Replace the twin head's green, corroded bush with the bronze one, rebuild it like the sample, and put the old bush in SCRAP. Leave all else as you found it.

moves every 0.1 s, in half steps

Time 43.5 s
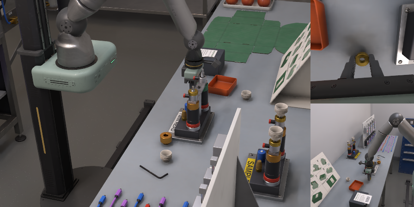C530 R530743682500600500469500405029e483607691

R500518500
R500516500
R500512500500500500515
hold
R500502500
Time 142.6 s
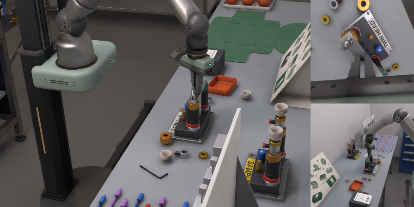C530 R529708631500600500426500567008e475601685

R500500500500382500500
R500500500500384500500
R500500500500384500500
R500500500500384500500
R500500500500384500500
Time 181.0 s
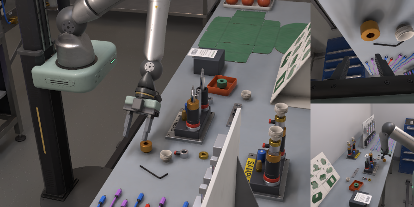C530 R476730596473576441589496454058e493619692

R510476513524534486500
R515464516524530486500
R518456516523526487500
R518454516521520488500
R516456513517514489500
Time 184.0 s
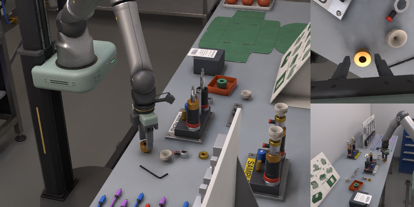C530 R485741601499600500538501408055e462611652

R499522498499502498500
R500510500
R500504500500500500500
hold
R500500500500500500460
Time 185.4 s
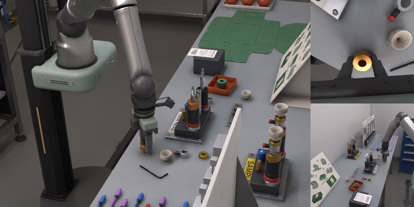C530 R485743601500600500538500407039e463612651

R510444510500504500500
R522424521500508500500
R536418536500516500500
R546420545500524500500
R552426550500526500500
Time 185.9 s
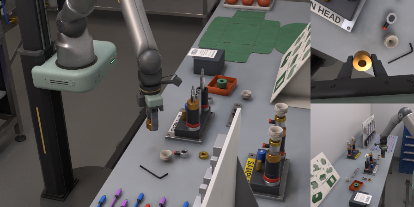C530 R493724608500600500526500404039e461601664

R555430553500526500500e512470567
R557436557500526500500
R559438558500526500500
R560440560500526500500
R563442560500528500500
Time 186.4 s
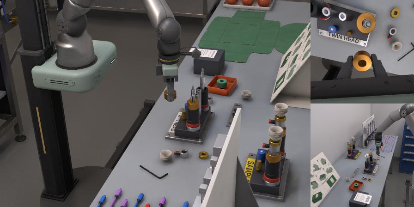C530 R508706624500600500501500400039e463594681

R564446562501528502500
R564448562500526500500
R565452563500526500500
R566456565500526500500
R563466560502520499500
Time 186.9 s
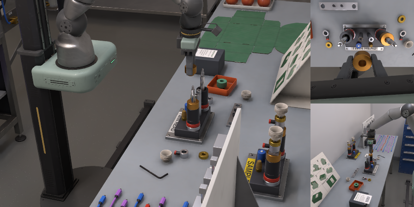C530 R526693642499600500476499403039e465592693

R555478553502514499500
R537496537
R520508520500502500500
R508508507
hold
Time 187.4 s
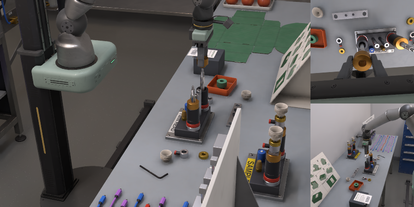C530 R535691650500600500470500405039e468593696

hold
hold
hold
R500508500
R500520500
R500526500
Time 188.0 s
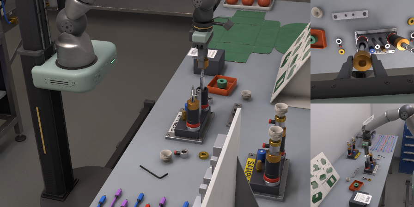C530 R535694650500600500470500405039e469594696

R498528501
R498530501
R500530500
R500530500
R500530500
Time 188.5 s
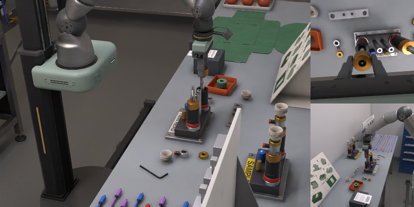C530 R535702650500600500470500405039e472596695

R500530500
R500530500
R500530500
R500530500
R500528500
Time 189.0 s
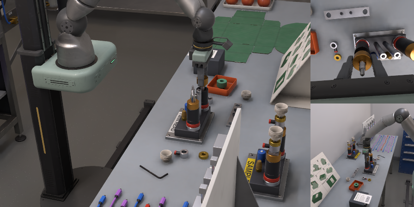C530 R535711650500600500470500405039e476599693

R500526500
R500522500
R500516500
hold
hold
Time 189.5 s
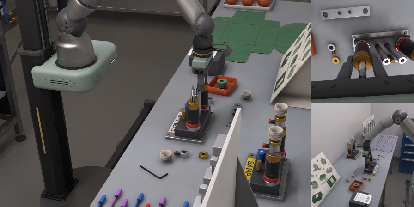C530 R535716650500600500470500405039e478601692

hold
R500502500500500500515
hold
hold
hold
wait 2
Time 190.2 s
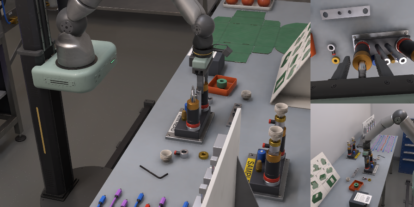C530 R535716650500600500470500405054e478601692

R500486500
R500468500e490488513
R498450501
R501440502
R500434500
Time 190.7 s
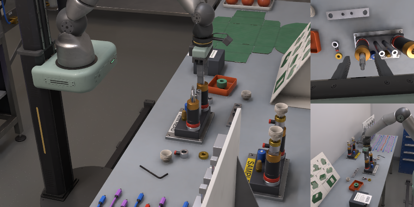C530 R535704650500600500470500405054e474598695

R500434500
R503446500
R507462499500498500497
R524490501500488500500
R541520503500472500497
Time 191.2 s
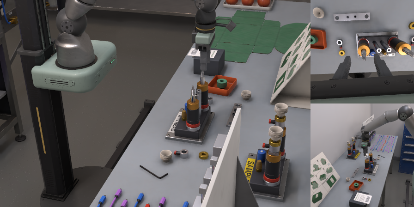C530 R539695651500600500476500403048e471595696

R557548504500444500500
R562564504500418500496
R565578505500404500500
R565586505500398500500
R559592504500394500500
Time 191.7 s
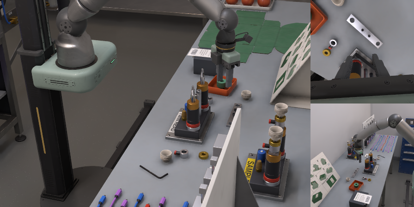C530 R556715652499600500556501417044e484609687

R554592503499398498500
R542588502500410497500
R530580502502428499497e530558476
R516560500499456498500
R507538502499480498500
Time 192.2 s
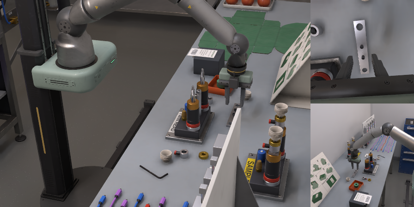C530 R564736653500600500595500468041e494626679

R503518500
hold
hold
hold
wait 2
R498512501
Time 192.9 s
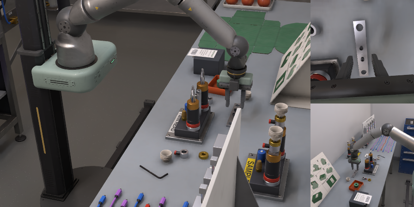C530 R565737653500600500595500469041e495627679

R498524501
R500534500
R500538500
R500532500
R500522500
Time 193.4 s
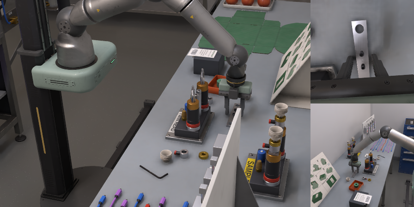C530 R565746653500600500595500469041e497632678

R500510500
hold
hold
R500500500500500500460
hold
hold
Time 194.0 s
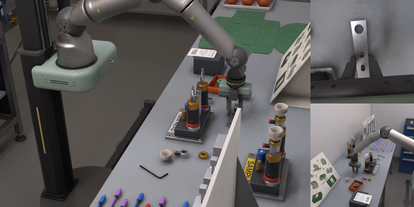C530 R564747653500600500595500469027e497633678

hold
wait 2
R500488500
R500470500
R499444498
R496424498
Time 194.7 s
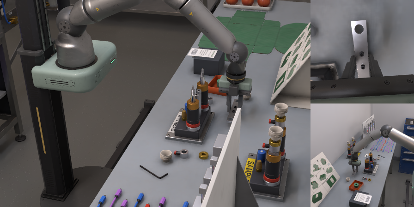C530 R564740653500600500595500469027e495629678

R492410496
R488404494
R483402491
R476404489
R468410482
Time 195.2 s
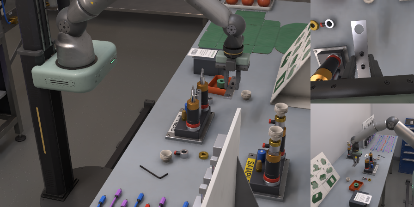C530 R560714651500600500595500469027e485613680

R460414478
R449420474
R441428470
R432442465
R426458461
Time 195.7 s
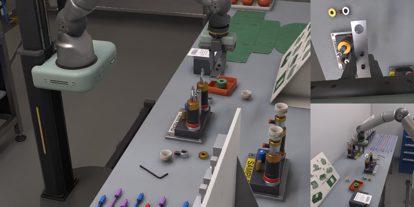C530 R545694643500600500595500469027e471599680

R423478461
R430498463
R452512474e482490499
R474518487
R492512496
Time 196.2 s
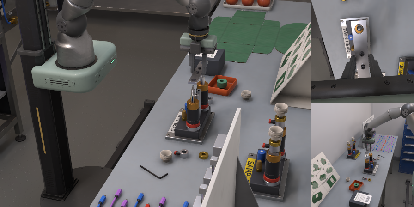C530 R530693635500600500595500469027e462594679

hold
R500500500
hold
R500502500
R500510500
R500518500
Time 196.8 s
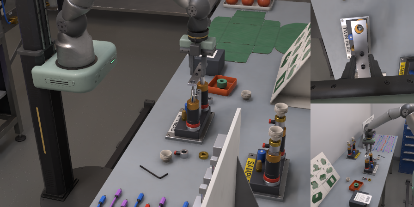C530 R530695635500600500595500469027e463595679

R502524499
R500528500
R500530500
R500530500
R500530500
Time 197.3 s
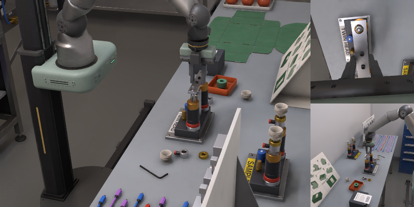C530 R530703635500600500595500469027e465597677

R500528500
R500522500
R500516500
R500510500
R500508500
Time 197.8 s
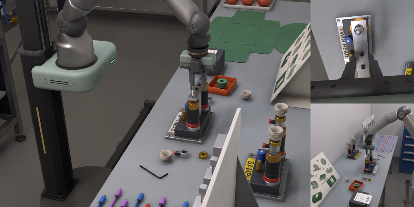C530 R530708635500600500595500469027e467599675

R500506500
R500506500
R500506500
R500506500
R500504500
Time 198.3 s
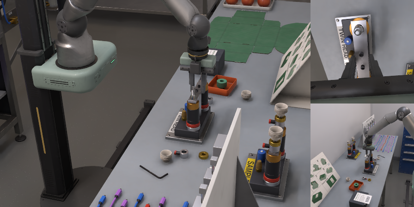C530 R530710635500600500595500469027e468600675

R500504500
hold
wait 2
R500502500500500500515
hold
hold
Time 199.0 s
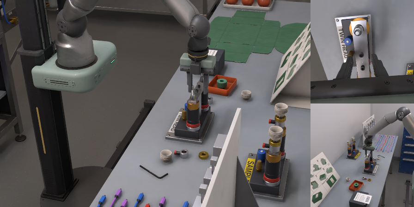C530 R530711635500600500595500469042e468600675

hold
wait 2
R500488500
R500474500500498500495
R499466498500494500500
R498468497500484500481
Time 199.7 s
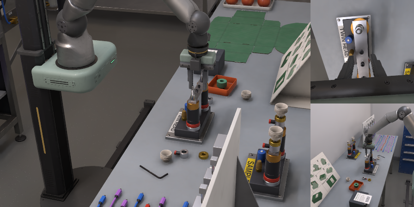C530 R530706635500600500596500471037e466598676

R497478490500456500500
R494492482500430500500
R494508482500422500500
R497518490500426500500
R499520496500446500500
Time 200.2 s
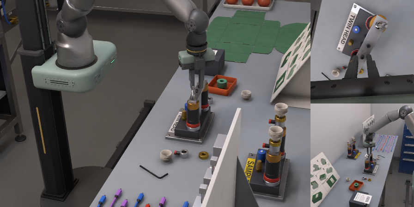C530 R529705631500600500596500529018e463599670

R499516498500468500500
R500508500500484500500
R500504500500494500482
R500502500500498500500
R500500500
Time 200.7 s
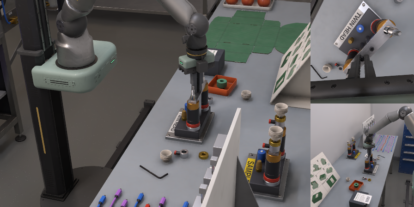C530 R529708631500600500590500544008e463600668

hold
hold
hold
R500502500
R500504500500508500500
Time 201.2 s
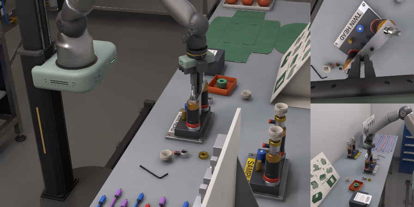C530 R529708631500600500590500544008e463600668

R500504500500550500500
R500504500500594500500e521498527
R500504500500612500500
R500504500500616500500
R500504500500618500500
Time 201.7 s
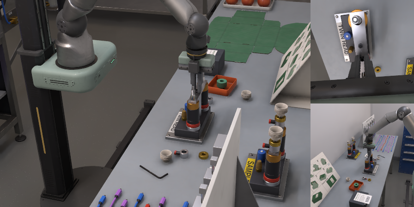C530 R529708631500600500590500456008e467599674

R499504498500620500500
R499504498500620500500
R500504500501618502500
R500504500501618502500
R498504501498618501500e527508535
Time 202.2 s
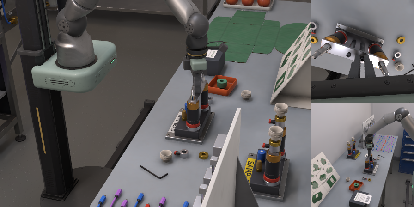C530 R529708631500600500500500400008e472600681

R498504501498618501500
R498504501500618500500
R498502501500618500500
R498502501501620502500
R498502501500620500500
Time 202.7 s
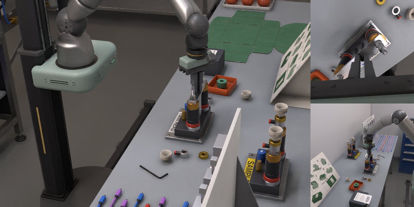C530 R529708631500600500410500456008e478602690

R498502501500618500500e527518535
R498502501500618500500
R500502500500618500500
R500502500500616500500
R500502500500616500500
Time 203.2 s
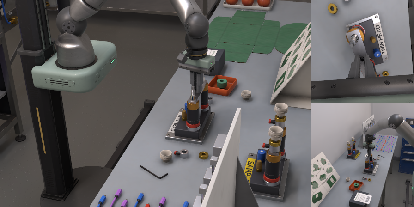C530 R529708631500600500421500561008e485607698

R500502500500616500500
R500502500500616500500e529528533
R500502500500618500500
R500500500500612500500
R500500500498582501500
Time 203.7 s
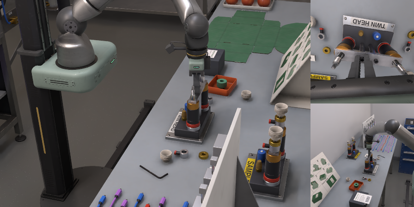C530 R529708631500600500515500599008e492614705

R500500500498550501510
R500500500500524500500
hold
hold
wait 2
R500500500500450500500
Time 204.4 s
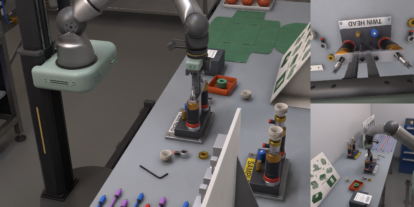C530 R529708631500600500530500595018e493616707

R500500500500402500500
R499500498500384500500e479474476
R500500500500384500500
R501500502500384500500
R500498500500384500500
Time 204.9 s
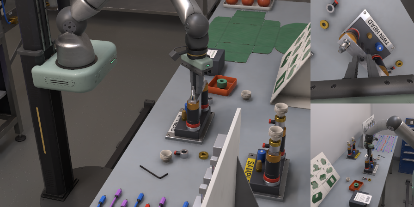C530 R529708631500600500434500575018e487609700

R500500500500382500500
R500500500500382500500
R499500498500384500500e479486473
R500500500501384502500
R501500502501384502500
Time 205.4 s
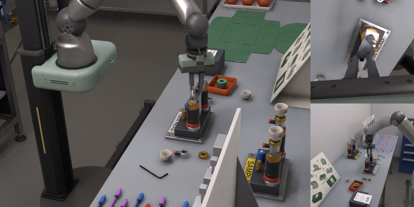C530 R529708631500600500404499474018e480604692

R500498500500384500500
R500500500500384500500
R500500500500382500500
R500500500500382500500
R500500500501384502500
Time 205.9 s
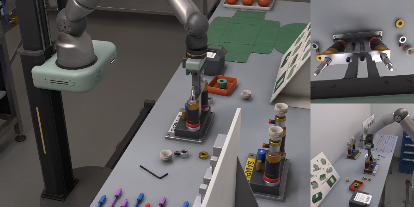C530 R529708631500600499481499402018e474600684

R500500500501384502500e483496475
R500500500500384500500
R500500500502384499500
R500500500500384500500
R499500498500382500500
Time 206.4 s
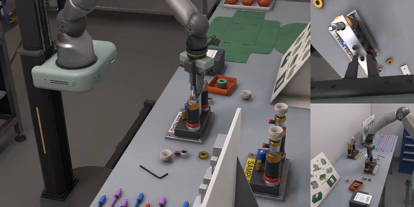C530 R529708631500600500579500439018e468599676

R500500500500382500500
R502500499500384500500
R500500500500390500500e485502478
R500500500500418500500
R500500500500450500482
